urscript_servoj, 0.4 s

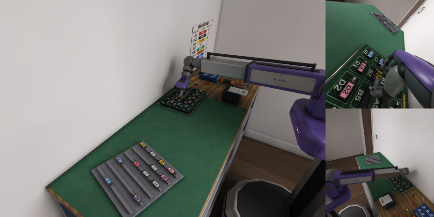R joints 21 83 244 37 -93 -99, 718 -138 38, -6 3 -100, 20 98 1, 11, tips 17 25 105, 17 69 106, 7 33 70, -7 29 63, -18 31 57. Torso joints 674. Base. Camera 462 892 654, 30 -78 -55, -93 -37 2
servoj([0.3636, 1.4527, 0.244, 0.6396, -1.6289, -1.7332])
rq_move(226)
set_thumb([0.017, 0.025, 0.105])
set_index([0.017, 0.069, 0.106])
set_middle([0.007, 0.033, 0.070])
set_ring([-0.007, 0.029, 0.063])
set_little([-0.018, 0.031, 0.057])
set_torso([0.674])
set_base([0.000, 0.000, 0.0000])

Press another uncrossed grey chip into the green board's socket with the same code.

servoj([0.3596, 1.4401, 0.241, 0.6436, -1.6072, -1.7754])
rq_move(255)
set_thumb([0.018, 0.039, 0.099])
set_index([0.020, 0.054, 0.098])
set_middle([0.007, 0.033, 0.071])
set_ring([-0.008, 0.029, 0.064])
set_little([-0.017, 0.031, 0.058])
